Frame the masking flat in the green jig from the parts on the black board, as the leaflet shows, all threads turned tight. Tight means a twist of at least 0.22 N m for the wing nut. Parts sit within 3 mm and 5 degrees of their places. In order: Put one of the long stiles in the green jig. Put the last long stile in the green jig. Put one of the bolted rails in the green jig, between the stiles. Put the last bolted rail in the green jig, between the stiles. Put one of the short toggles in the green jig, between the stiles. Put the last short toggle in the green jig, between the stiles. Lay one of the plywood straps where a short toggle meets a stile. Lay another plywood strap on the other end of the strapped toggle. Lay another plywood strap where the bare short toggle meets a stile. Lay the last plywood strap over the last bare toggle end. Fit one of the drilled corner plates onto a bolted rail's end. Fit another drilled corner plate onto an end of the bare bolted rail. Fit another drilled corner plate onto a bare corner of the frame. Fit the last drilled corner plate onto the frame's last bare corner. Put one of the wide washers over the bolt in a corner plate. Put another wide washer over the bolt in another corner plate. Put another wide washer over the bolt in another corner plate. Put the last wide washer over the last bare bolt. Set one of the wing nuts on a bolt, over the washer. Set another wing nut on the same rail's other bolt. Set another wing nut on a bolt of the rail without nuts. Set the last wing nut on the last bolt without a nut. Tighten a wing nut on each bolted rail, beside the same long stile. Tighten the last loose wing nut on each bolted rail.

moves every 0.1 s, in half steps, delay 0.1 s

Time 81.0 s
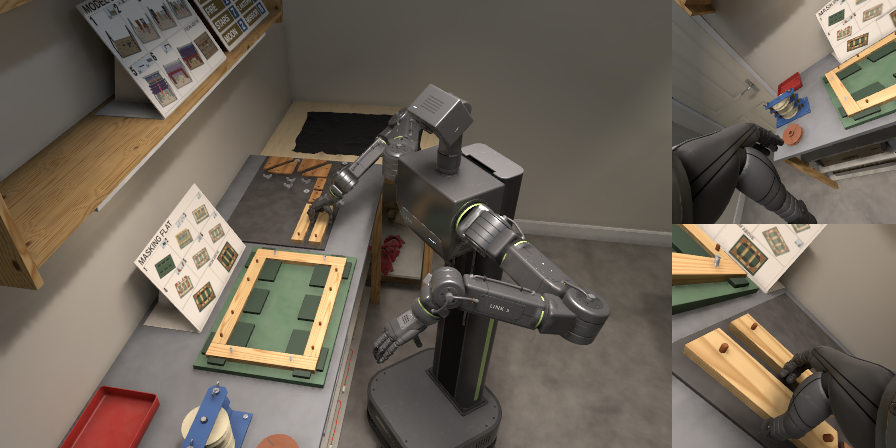C537 R475801659500600500402501519054t512506605i519572605m505572605r491534555l482533550e554718689 L527738452500600500597500522081t513510603i518411604m503410605r489410602l476412586e622713450

hold
hold
Rm500499501
hold
hold
Rt500504500i501495500m500495500
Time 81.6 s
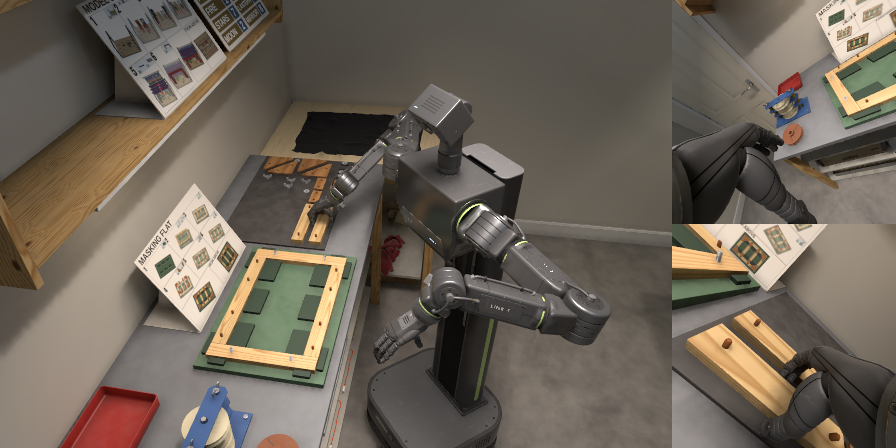C537 R476803659499600500402499519054t512506605i519572605m505573605r491534555l482533550e554720689 L528738452500600500597500522081t513510603i518411604m503410605r489410602l476412586e622713450

hold
Rt500504500i500495500
R498504502t500504500i500495500m500495500
Rt500504500i500495500m500495500
Rt500504500i500495500m500495500
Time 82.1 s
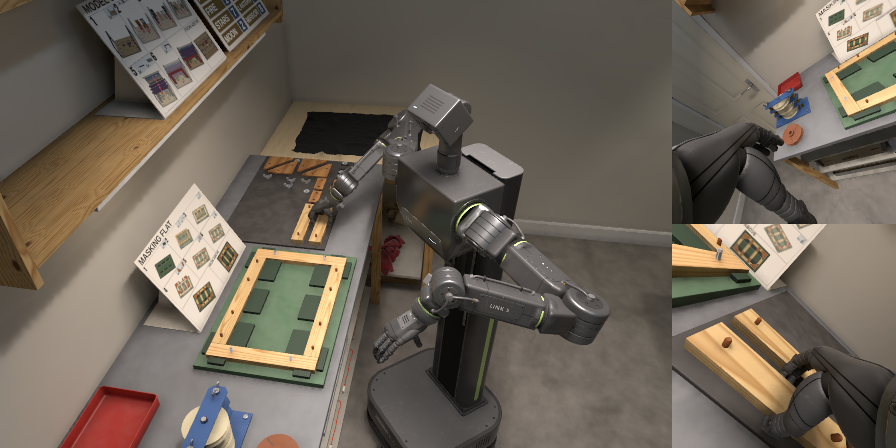C537 R475804659500600500402500519043t513511605i520566605m505567605r491534555l482533550e553720689 L527738452500600500597500522081t513510603i518411604m503410605r489410602l476412586e622713450

Rt500499500i500501500m500495500
Rt501507499i499497499m500498499
Rt502521496i499491498m500492498r500500498l500500498
Rt503534491i498484497m500487496l501500498
Rt503534489i499483496m500485495r500500498
